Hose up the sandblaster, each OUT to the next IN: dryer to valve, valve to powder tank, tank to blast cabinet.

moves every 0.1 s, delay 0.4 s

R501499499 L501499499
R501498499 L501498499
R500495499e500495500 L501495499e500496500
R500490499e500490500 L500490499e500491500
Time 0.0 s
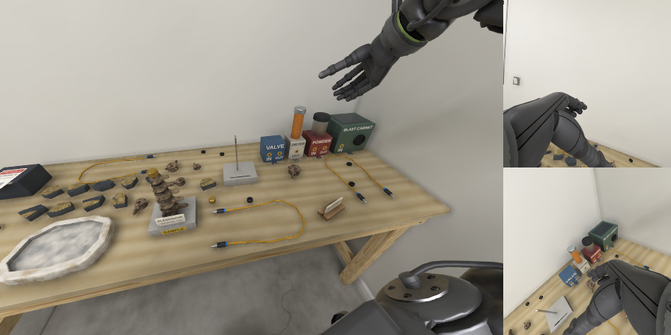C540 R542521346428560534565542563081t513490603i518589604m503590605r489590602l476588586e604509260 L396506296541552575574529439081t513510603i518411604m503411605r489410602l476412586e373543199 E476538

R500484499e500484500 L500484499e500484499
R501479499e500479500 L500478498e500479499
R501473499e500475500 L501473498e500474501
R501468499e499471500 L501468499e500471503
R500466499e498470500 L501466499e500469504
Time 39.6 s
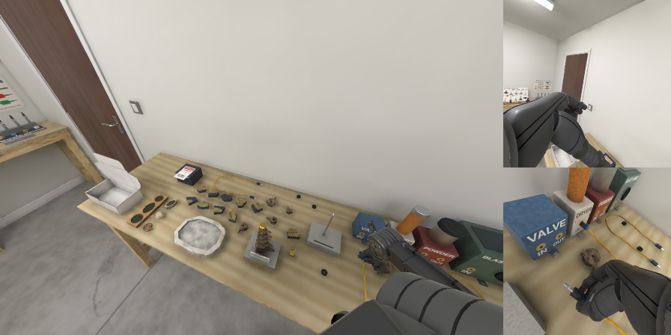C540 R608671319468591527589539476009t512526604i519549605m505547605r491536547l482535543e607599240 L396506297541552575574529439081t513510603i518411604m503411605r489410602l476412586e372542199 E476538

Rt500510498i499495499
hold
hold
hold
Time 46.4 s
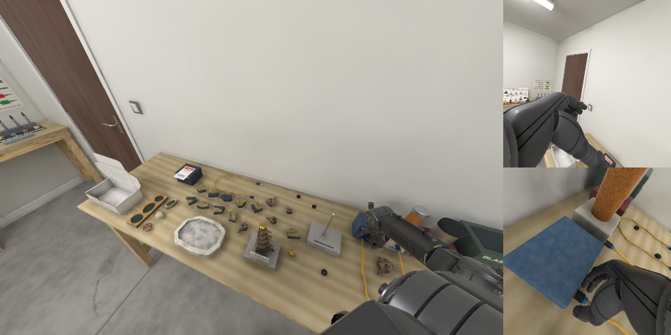C540 R622678342471591529585539465031t513517604i520561605m505561605r491534552l482533549e607595270 L396506296541552575574529439081t513510603i518411604m503411605r489410602l476412586e372542199 E476538

R491476477507492492500r500499501
R483475479511487488500
R476476482514484485500
R471478487517482484500e503501459
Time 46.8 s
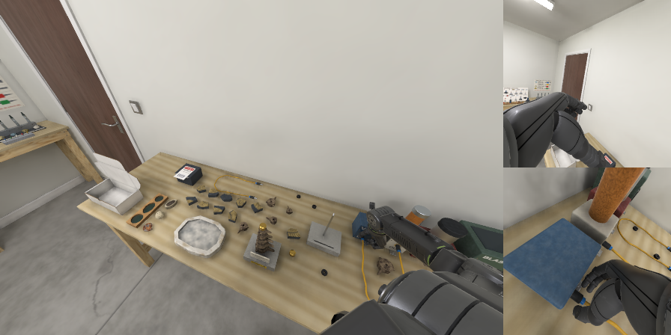C540 R622676340471591529586538465030t513518604i520561605m505561605r491534555l482532550e609594268 L396506296541552575574529439081t513510603i518411604m503411605r489410602l476412586e373542199 E476538

R468478490519482484500e494515454
R467477492520483485500e487524451
R466475491521484485500e482528450
R465474490521485485500e478529450
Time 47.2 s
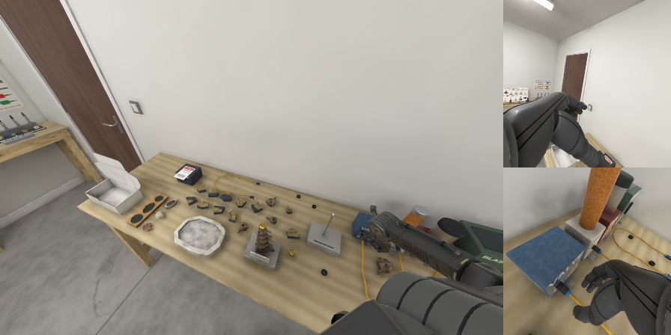C540 R619669335478591535593531478030t513518604i520561605m505560605r491533556l482532550e614588257 L396506296541552575574529439081t513510603i518411604m503411605r489410602l476412586e372542199 E476538

R464474489521485485500e476525453
R462473488520485485500e471526452
R460472486520486485500e469523454
R458471485520486486500
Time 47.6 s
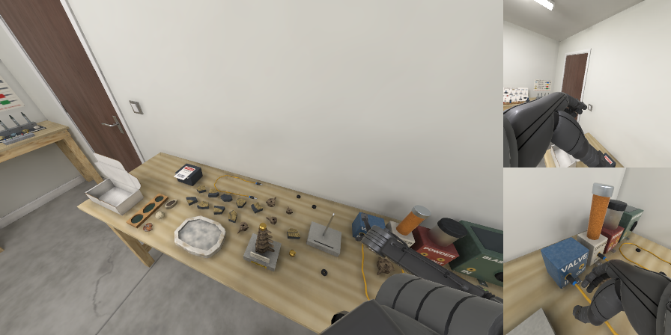C540 R609662332485586549599516501030t513518604i520561605m505560605r491533556l482532550e611593243 L396506297541552575574529439081t513510603i518411604m503411605r489410602l476412586e372543199 E476538

R457470484520487486500
R457470484520487486500e473509464
R456469484520487486500
R456468484520487486500e465509464
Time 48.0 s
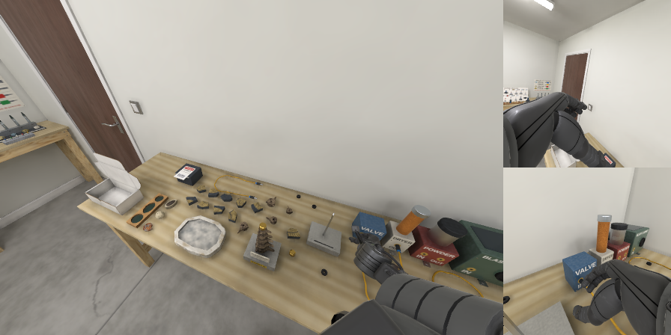C540 R598653329489576564598498519030t513518604i520561605m505560605r491533556l482532550e604601229 L396506297541552575574529439081t513510603i518411604m503411605r489410602l476412586e373542199 E476538

R456467483520486486500e462508463
R456466483520486486500e466505467
R455466483520486486500e475500473
R455465483521486487500e491495484
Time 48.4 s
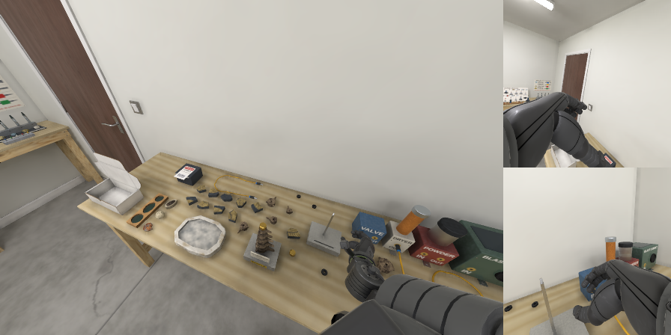C540 R585644325491563577593478529030t513518604i520561605m505560605r491533556l482532550e595604217 L396506297541552575574529439081t513510603i518411604m503411605r489410602l476412586e373542199 E476538

R456465482521486487500e501492492
R456464482522486487500e508491498
R457463482523486487500
R457462481524486487500
